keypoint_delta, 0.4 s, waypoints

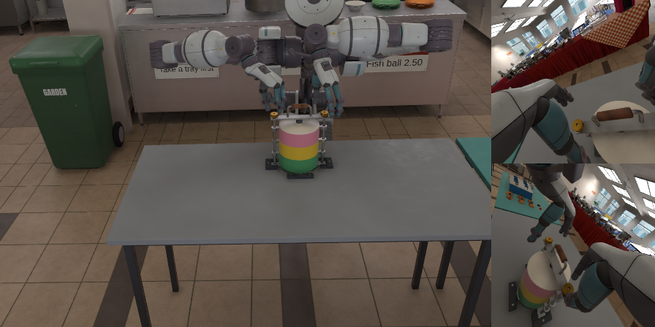R 71 751 1596, 8 99 -7, 70 -11 -71, 19, tips 21 31 154, 23 85 155, 9 55 93. L 258 751 1593, 2 100 -5, -37 6 93, 119, tips 21 14 152, 34 -130 154, 9 -129 155. Camera 1001, -2 53 85, 100 4 0

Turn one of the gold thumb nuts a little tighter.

R500500500475504525525496475t500475502i501526502m497520540 L500500500t500500500i500500500m500498500
